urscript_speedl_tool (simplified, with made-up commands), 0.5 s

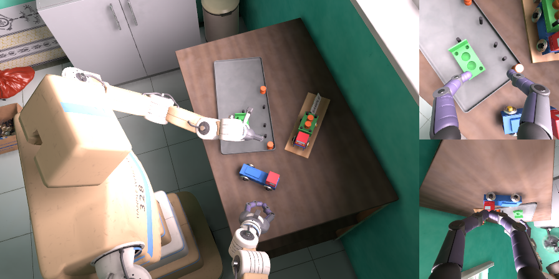R 95 1144 307, 29 71 64, -91 0 42, 0, tips 0 -8 145, 0 6 146. L 70 1176 590, 30 87 39, 86 -7 -50, 66, tips 0 42 146, 0 -41 146. Base. Camera 1257, -6 90 43, 100 6 0

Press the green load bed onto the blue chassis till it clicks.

right: speedl(in_tool([0.000, 0.000, 0.000, 0.00, 0.00, 0.00]), a=5)
right: rq_move(255)
right: set_thumb([0.000, 0.000, 0.000])
right: set_index([0.000, 0.000, 0.000])
left: speedl(in_tool([0.061, -0.081, 0.045, 0.52, -0.09, -0.75]), a=5)
left: rq_move(121)
left: set_thumb([0.000, 0.000, 0.000])
left: set_index([0.000, 0.000, 0.000])
set_base([0.000, 0.000, 0.000])
